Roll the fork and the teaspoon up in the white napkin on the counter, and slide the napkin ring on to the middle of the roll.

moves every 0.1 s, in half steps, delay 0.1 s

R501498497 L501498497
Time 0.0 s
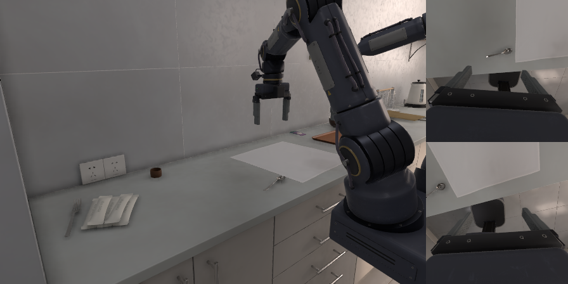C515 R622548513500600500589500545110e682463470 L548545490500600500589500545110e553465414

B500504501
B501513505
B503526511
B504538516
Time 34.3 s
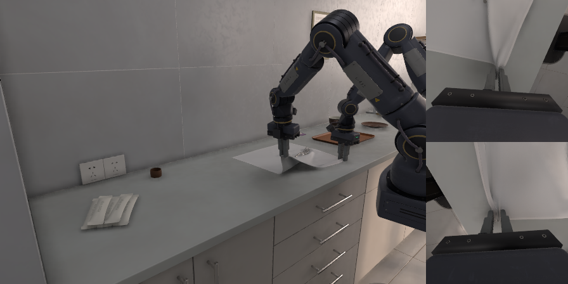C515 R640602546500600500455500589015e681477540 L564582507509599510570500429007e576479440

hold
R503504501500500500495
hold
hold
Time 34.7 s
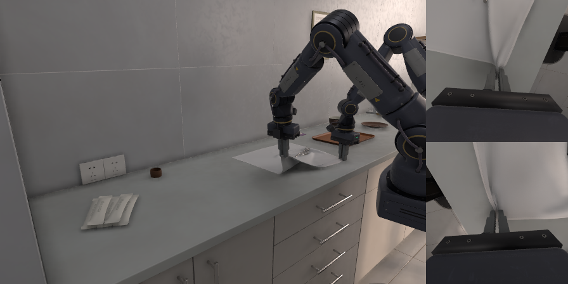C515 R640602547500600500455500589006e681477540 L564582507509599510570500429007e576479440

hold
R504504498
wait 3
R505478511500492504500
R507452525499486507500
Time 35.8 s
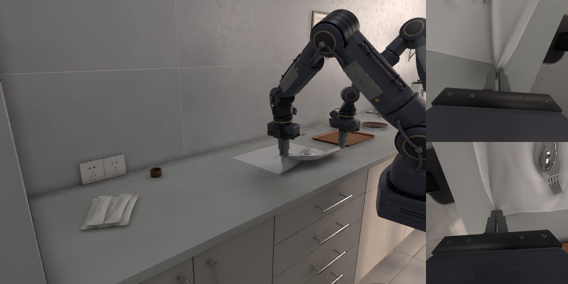C515 R639585556491600499442495581002e698471538 L565582507510599510570500429007e576479440

R463438565502478514500
R449448571502476514500 L498498501
R438458572504480514500 L486494513501498497500
R431468571505486515500 L473492528505496496500
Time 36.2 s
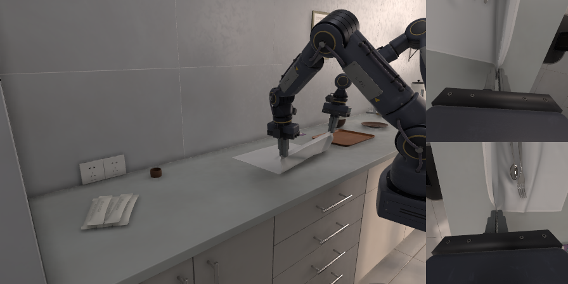C515 R630573570481598498430488571002e700474541 L563582508510599510571500429007e575479440

R425486571503488516500 L458496539507492492500
R425508571501490517500 L452502544509490491500
R426528570498490516500 L452516545509490491500
R429540567500490515500 L454524545510492493500
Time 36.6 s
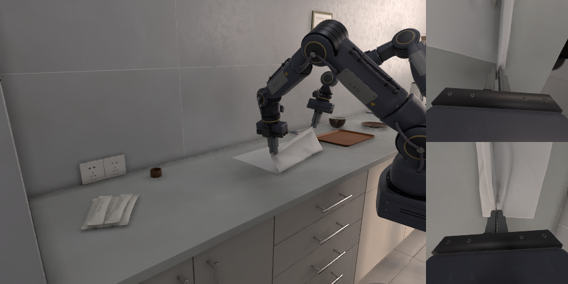C515 R614574586471596496427480565002e692484552 L554583518515598516575500434007e569486444

R434546563500490515500 L457532541512492492500
R436548557500490515500 L459534536511492491500
R446550551498490514500 L466536531511492491500
R455552542497492512500 L471534528510494493500
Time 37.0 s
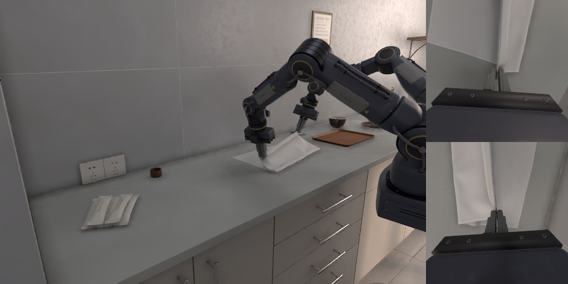C515 R600584598462592492424473559002e684501562 L545590526520595524578499438007e563497448

R466554533499492512500 L477534521510494493500
R472556526499492512500 L478534519510494493500
R475554522499492512500 L480534518510494493500
R478542519498492510518 L483530516509496496513
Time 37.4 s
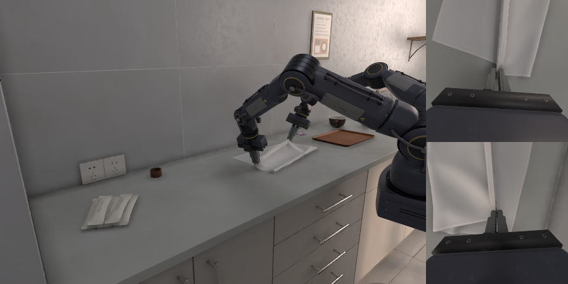C515 R594596604455589488423469555002e679516567 L540597531524592532581499441007e558506450

R490524511 L490518507505498498500
hold
R502498499
hold
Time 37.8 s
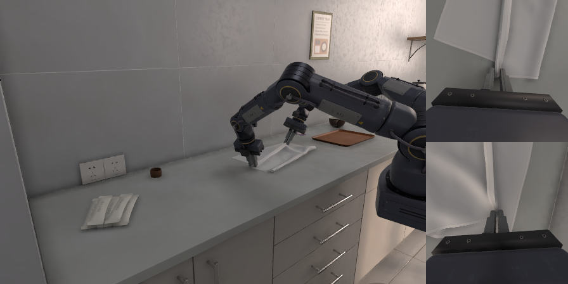C515 R592599606454588487422467554019e677520568 L539600532525591534581500442020e557509450

hold
hold
hold
R507478492500500500540 L507480497
R518462486501502497540 L515466493498500501540
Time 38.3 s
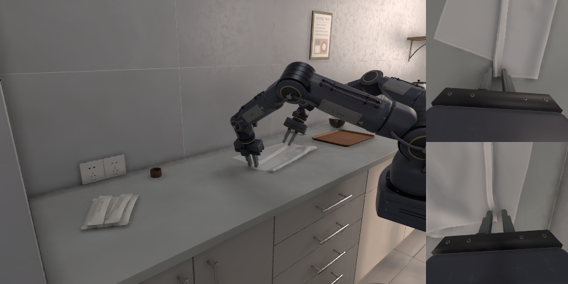C515 R592598606454588487422467554020e678519568 L539599531525591534581500442020e557508450

R535466475502506486540 L523468488491504509540
R548486470505512472540 L528484485481508515540
R556498468507514466540 L531492486476510520540
R558500467507514466530 L533498485476510520540
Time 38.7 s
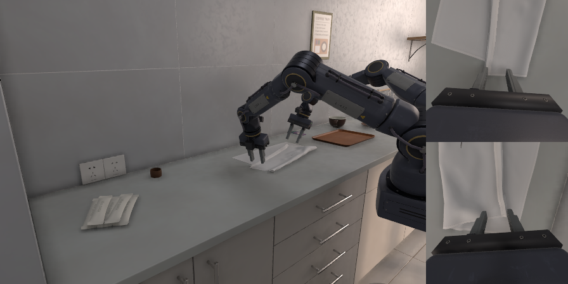C515 R601594600468594492422478559059e679506564 L544595529518596523579500438054e563500453

R561500464504514465500 L535498484477510521538
R560500462506514464500 L535498484477510521500
R557502466507514466500 L528502485478508519500
R551506468505514467500 L523510488479508516500
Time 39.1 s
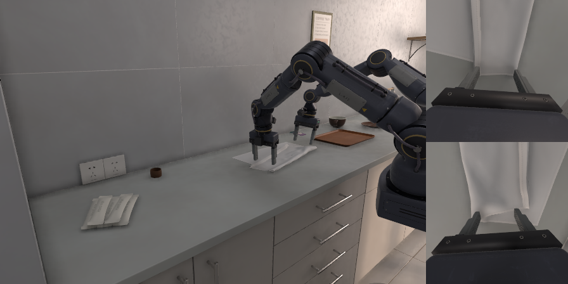C515 R613594593491600499425494566074e676497557 L551595526504600506574501433089e571494460

R535516480504508479500 L516520491487506510500
R517528488 L509526496495502504500
R506534495 L503530497
R503530497 L502528499
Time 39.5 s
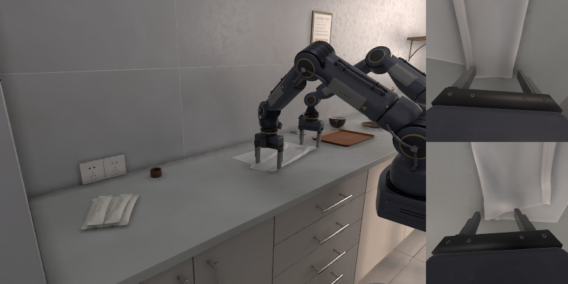C515 R618600590500600500427500569074e673497556 L553600525500600500573500431092e573495464

R502518499 L499518498
hold
hold
R499500498500500500460 L502500499500500500460
R501500497500500500460 L502500499499500498460
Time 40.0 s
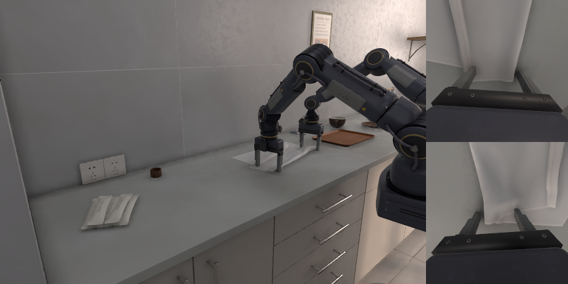C515 R618602590500600500427499569074e673498556 L553602525499600500573501431092e573496465

R501500497499500498460 L501500497499500498460
L501500497500500500460
R501500497500500500460 L503500497500500500490
R502502499500500500490 L504500498500500500490
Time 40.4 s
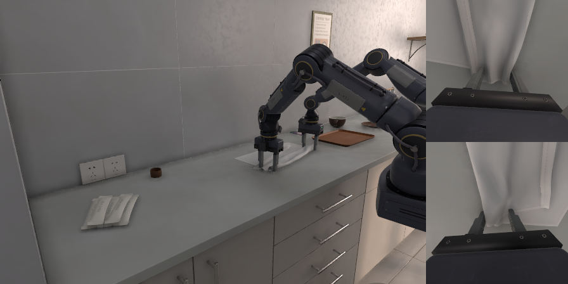C515 R618602590500600500427500569035e673498556 L553602525500600501573501431052e573496465

R502500499500500500490 L502500499499500498490
R501500497499500498490 L501500497499500498490
R501500497500500500490 L501500497500500500490
R501500497500500500490 L501500497500500500490
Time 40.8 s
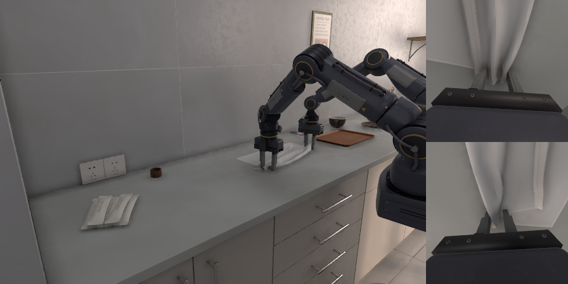C515 R618602590500600500427500569018e673498556 L553602525500600501573500431037e573496465

R502502499500500500491 L501500497498500501490
R502502499500500500493 L501500497500500500490
R502500499500500500493 L502502499500500500490
R502500499500500500492 L502500499500500500490
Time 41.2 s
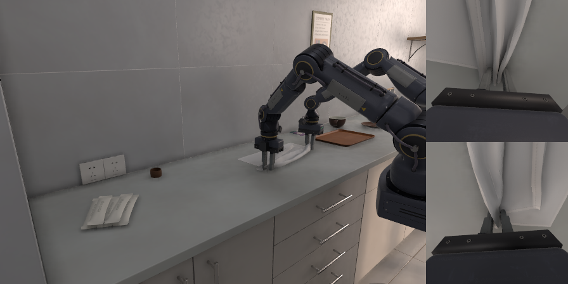C515 R618602590500600500427499569008e673498556 L553602525500600501573501431017e573496465

L502500499500500500491
L501502497500500500494
L501502497
hold
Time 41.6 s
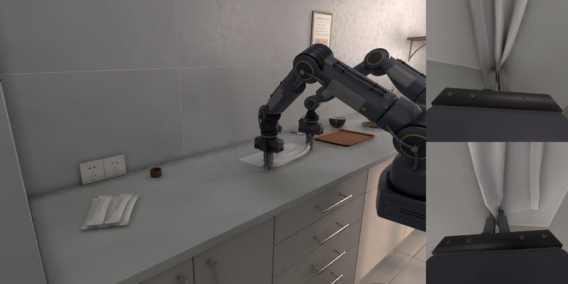C515 R618602590500600500427499569008e673498556 L553602525500600500573501431005e573496465

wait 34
R502490499487500510500 L501490497510500489500
R502480499475500522500 L500480496522500477500
R503474501469500529500 L498476496531500471500
R502474499466500533500 L498476496535500467500
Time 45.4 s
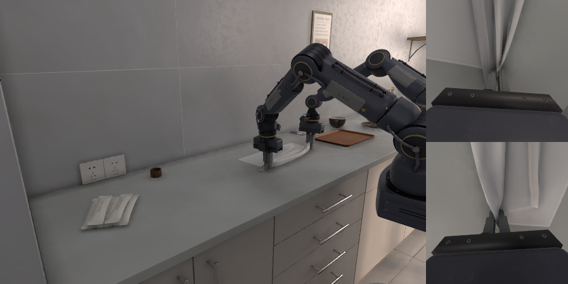C515 R618600590490599489427500569008e681500561 L553600525510599510573500431005e567497456

R502476499460500538500 L501476497540500462500
R502478499453500543500 L502476495547500457500
R502478499450500549500 L504478494551500453500
R500478500449504547500 L503480492549498452495
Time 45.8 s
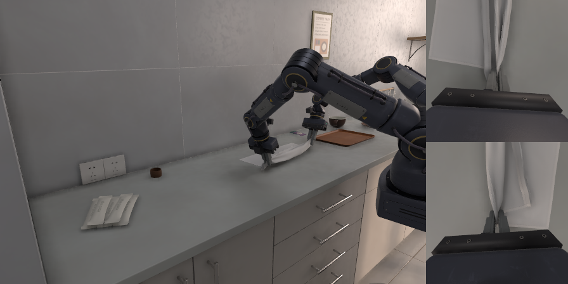C515 R618595590465585462427501568007e694512569 L554595525536585538572500431005e554506437

R503482501451512533495 L503482492535488451500
R500486500453522512500 L506486493515478451500
R501492497453536488500 L506492493490464449500
R502498495451546465500 L505496496468456449500
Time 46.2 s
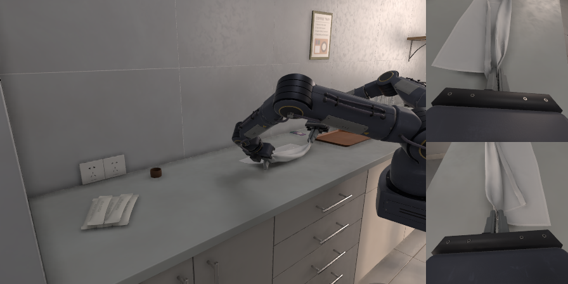C515 R618592591445560442435513575005e699524573 L554592524555560558578487439004e548518426

R504498494444554448500 L505498498450446443500
R502498495449550450500 L504498498450450448500
R501498497472528471500 L504498498471472469500
R501498497491510489500
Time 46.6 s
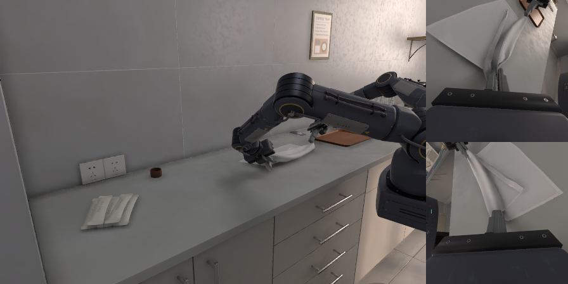C515 R618592590443557441474556579000e697522572 L555592523557557559580443479004e550514429

hold
hold
R501496497511490504540 L502498499500500500500
R503496497520480511540
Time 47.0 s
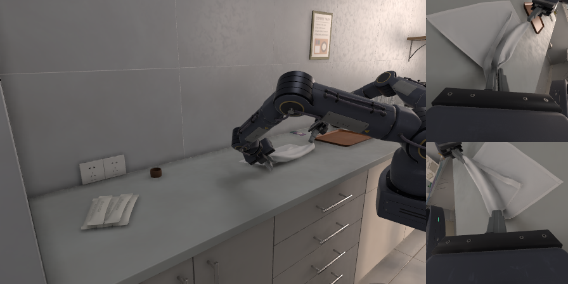C515 R619592590444558441476557578000e697521572 L555592523557557559579442480004e550514430

R503494497526476515540
R505496496528474514540
R503494497528474514540
R503496497528474514540
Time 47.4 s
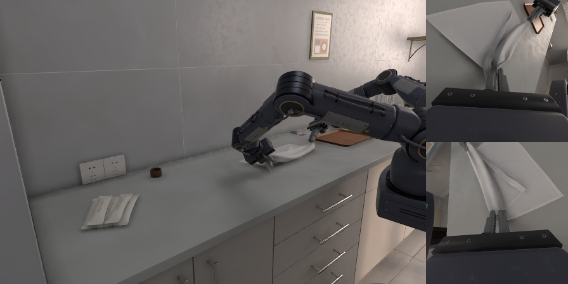C515 R619591590449564442457539581021e697519571 L555592523557557559579442480004e550514430

R503496497528474514536
R501496497528474514500
R501498497528474514500
R501498497526476515500
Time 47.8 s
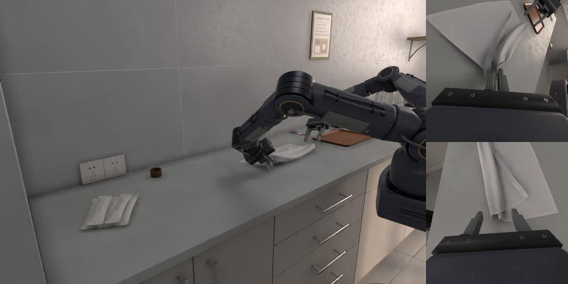C515 R619591589452570447439517577064e698516571 L555592523557557559579442480004e550514430

R499504492524478514500
R493512485519484509500
R489524481511490504500
R485532481
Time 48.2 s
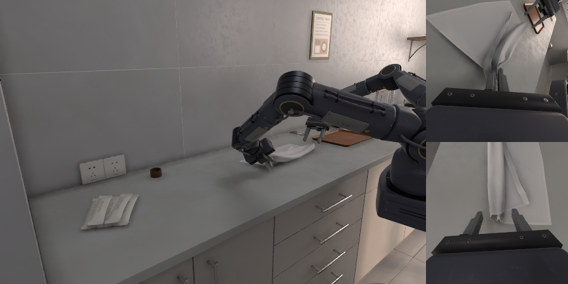C515 R618593587454574451428501569064e698514570 L555592523557557559579442480004e550514430

R486538482
R490532487
R497518493 L501498497
R500506496
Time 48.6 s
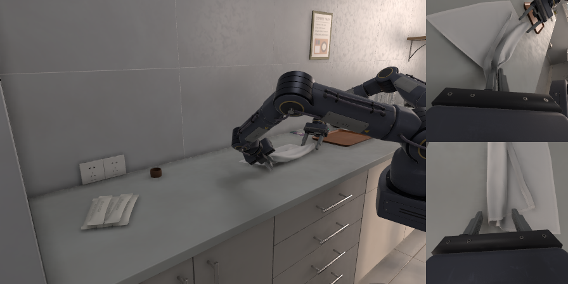C515 R615600585454574451427500568064e696518571 L555592523557557559579442480004e550514430

hold
R501500497500500500460
R501500497500500500460
R501500497500500500460
hold
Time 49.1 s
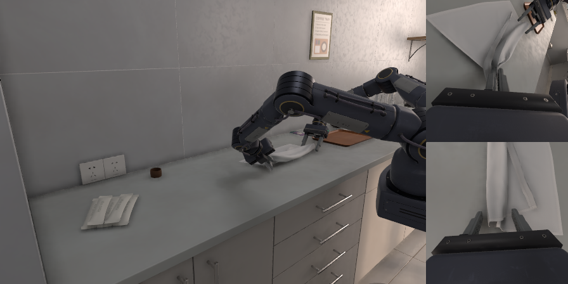C515 R615600584454574451427500569064e697518571 L555592523557557559579442480004e550514430

hold
R502500499500500500460
R502500499500500500490
R502498499500500500490
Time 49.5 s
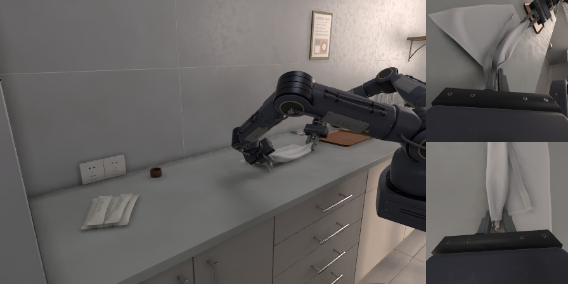C515 R615600584454574451427500569013e697518571 L555592523557557559579442480004e550514430

R501500497500500500494
R501500497500500500494
R501498497500500500494
R502500499500500500490
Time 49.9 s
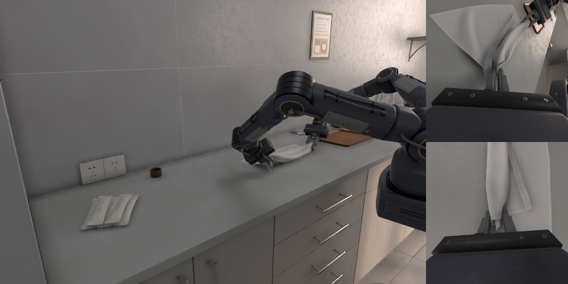C515 R615600584454574451427500569016e697518571 L555592523557557559579442480004e550514430

R502500499500500500492
R502500499502500499495
hold
hold
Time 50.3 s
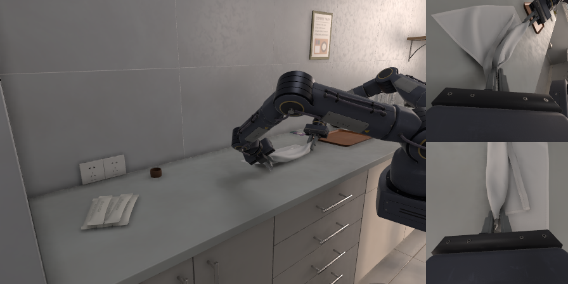C515 R615600584454574452427499569012e697518571 L555592523557557559579442480004e550514430

hold
hold
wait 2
R502488499495500504500 L502498499500498500500
R501476502490502507500
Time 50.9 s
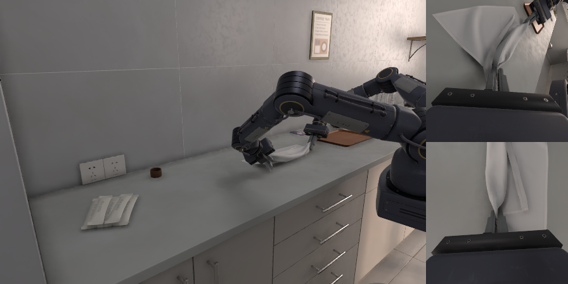C515 R615600584453574451427500569003e697518571 L555592523557557559579442480004e550514429

R499472503481512502500 L501498497
R499474503473522493500
R499478503461538480500
R499480503451550469500 L499500498499498498500
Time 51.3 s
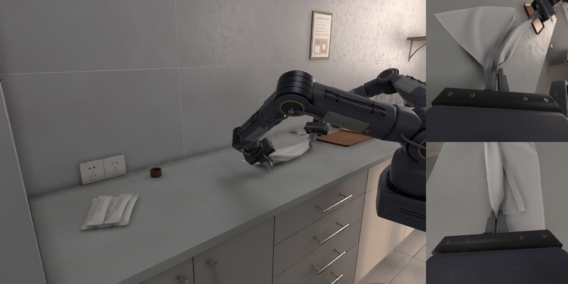C515 R615595585448566445440517578003e698519572 L555592523556557559579442481004e550514429

R501484502442558458500 L502500499492492493500
R501488502435564448500 L501498497484482483500
R500492500433568443500 L502498499467468466500
R501494497435566439500 L502498499454454451500
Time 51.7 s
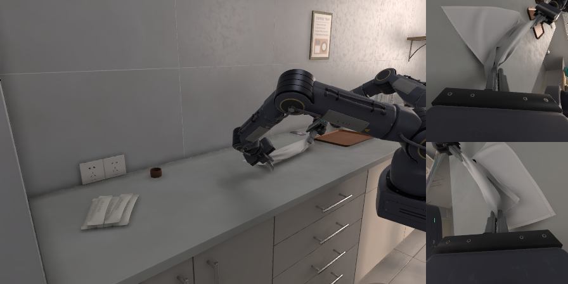C515 R615593586445559441491566575003e695518571 L555592523556557560572431498004e551513431

R501496497435566437500 L504498498445442441500
R503496497436564437500 L505498496439438438500
R503498497436566435500 L505498496437436434500
R504498498437566432500 L503498497437434432500
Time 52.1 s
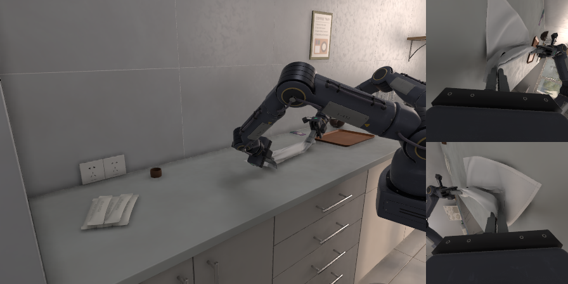C515 R614592585444557440552581529003e691516570 L557592523557557559526419553004e553508436

R504500498437566432500 L500500496435434433500
R506498499439564433500 L500500496436436435500
R507500501439564433500 L499498494436436437500
R507500501439564433500 L499498492436436437500
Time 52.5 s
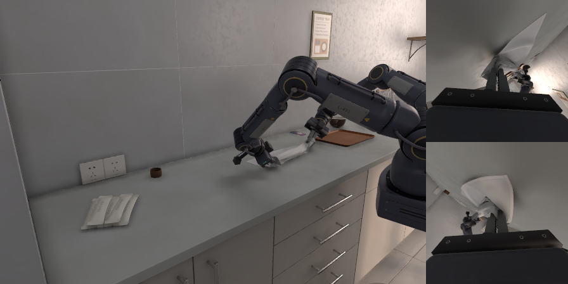C515 R614592584444557440582545466003e686513568 L558592524557557559461455580004e556504442

R509500500438566431500 L497500493436434435500
R510498502440566430500 L497500493436436435500
R511498504438566431500 L496500491434434436500
R509500505439564433500 L495500489435436437500
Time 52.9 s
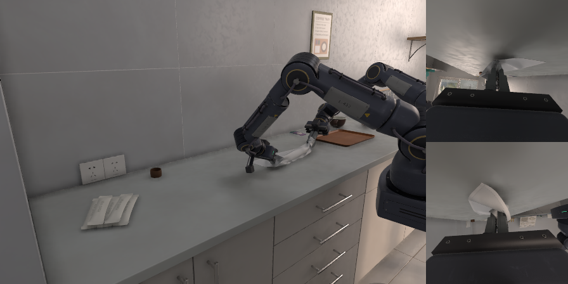C515 R614592583443556440562482424003e682511566 L558592524557556560421519558004e559502447

R511500504438564431500 L495500489434434436500
R511500504440564430500 L495500489436436435500
R511498504438564429500 L495500489435436433500
R510498502438564431500 L495500489436436435500
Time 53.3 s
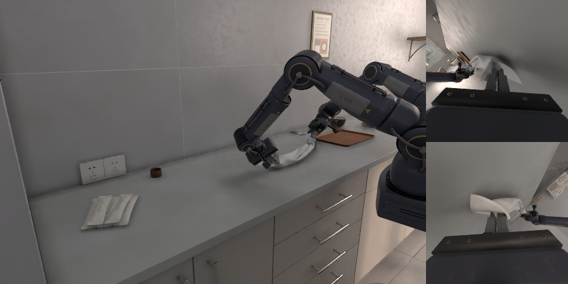C515 R615592584443557440503429430003e677510564 L558592523557556560430571499004e562500452

R509498500439564433500 L498500490436436437500
R508498499439564433500 L500500491436436435500
R506500499444558440500 L501500493442442440500
R504502500452548447500 L500500496449452450500
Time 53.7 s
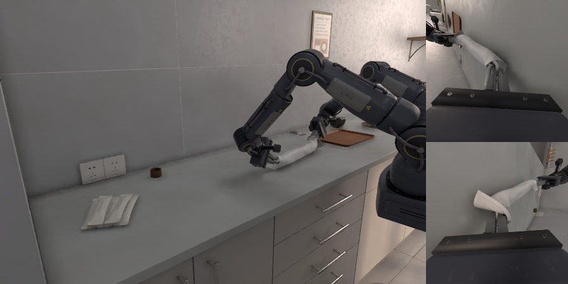C515 R616592584443558441444421476003e674508563 L557592521556557560480580443004e565499456

R504500498464538459500 L502500495461464463500
R505502496475528469500 L502502495471474474500
R506504493491514480500 L506504493482484489500
R507508492503504488500 L507506492487494501500
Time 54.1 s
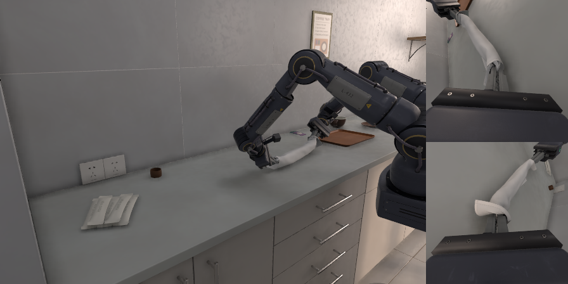C515 R617593584445560442425434504003e672508561 L558593521555559558508566425003e567498458

R512512488511500491500 L512512488489500509500
R518516486512500488500 L516518486487500515500
R518520481517500484500 L519522483483500516500
R518522481517500484510 L520522482483500516500
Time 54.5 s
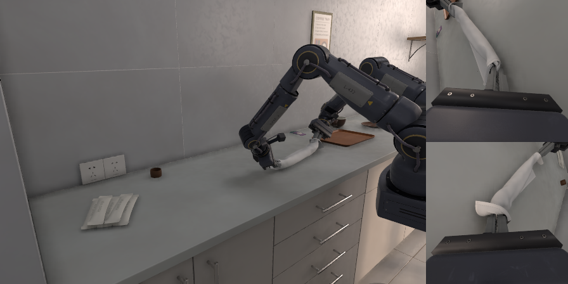C515 R620597580451571449418442498003e670502558 L561597518548571551502558418003e571494460

R514514487513500490509 L514514487490500511500
hold
hold
hold
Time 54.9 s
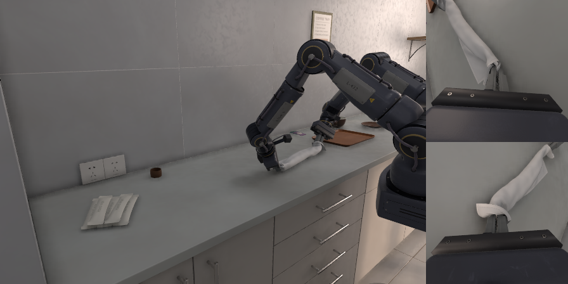C515 R621599580454574452417445495012e669500556 L562599517546574549500555417003e574492461

hold
hold
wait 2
R499498498
R498498496
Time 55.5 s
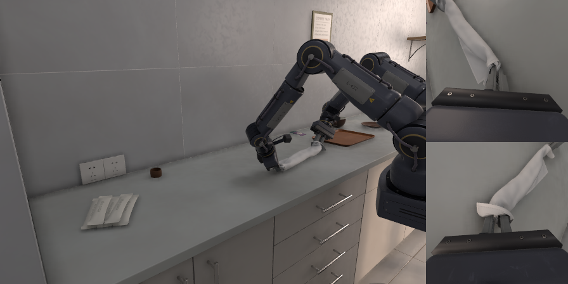C515 R621599580454574452417445495012e669500556 L562599517546574549500555417003e574492461

hold
hold
hold
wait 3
R511482510
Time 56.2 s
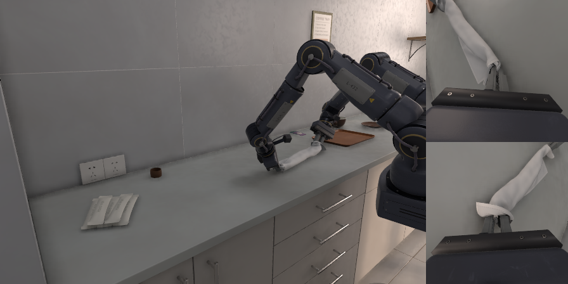C515 R621599579454574452417445495012e669499556 L562599517546574549500555417003e574492461

R523464522 L499498498500500500510
R530458528 L501498497500500500508
R529464526
R528470527 L502498499
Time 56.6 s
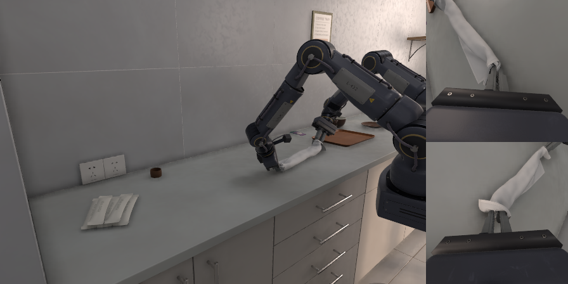C515 R625592584454574452417445495012e672497556 L562599517546574549500555417004e574492461

R527476525500498500540 L499496498
R520484520505488506540 L495482494
R515490513514478516540 L490466487
R506496504525462526540 L488458483
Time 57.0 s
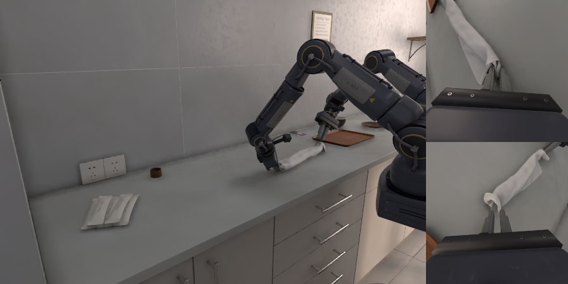C515 R630588589454574451419443489012e675497557 L561597516546574549500555417011e574490460

R502496499533448534540 L486462482501502502500
R501498497540436541540 L486470482506512508500
R501498497545428548500 L486478484515524515540
R502500499547422551500 L490484487527542525540
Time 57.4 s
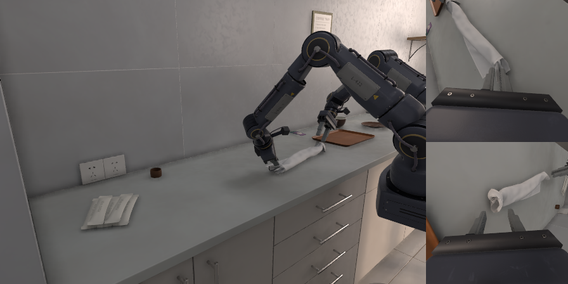C515 R630588589454574452448433446062e679497558 L558590513546575549493557418011e575486456

R499498498546424549500 L494492492533556535540
R502498499549422550500 L498496496543570547540
R501498497549424550500 L501496497550578552540
R501498497547422551500 L501498497552582553540
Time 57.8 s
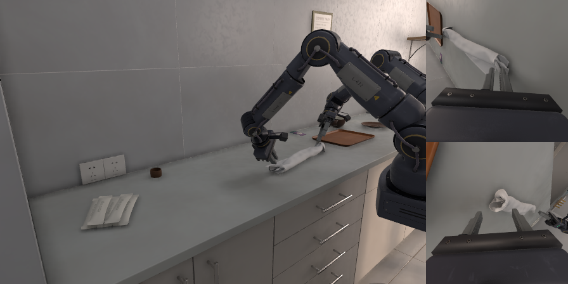C515 R631588589454575452511451414066e684497560 L557588512546574549446567448011e572486451

R501498497547422551500 L501498497552584553540
R502500499546424549500 L500498500551582554536
R502500499547422551500 L500498500551582556500
R499498498549422550500 L501498497553582555500
